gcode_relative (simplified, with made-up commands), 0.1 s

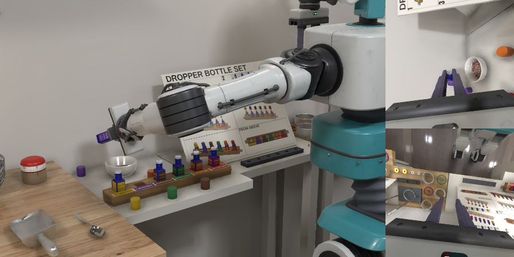R 450 -190 261, 0 0 -100, 0 100 0, 38. L 536 450 117, 91 -23 -35, -38 -13 -91, 17. Base. Camera -768 1040 554, 80 -52 -29, -55 -84 -2

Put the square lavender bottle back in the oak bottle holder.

T2 G91 G1 X-6.0 Y-0.3 Z1.3 A-0.4 B1.2 C-0.2 S0.0
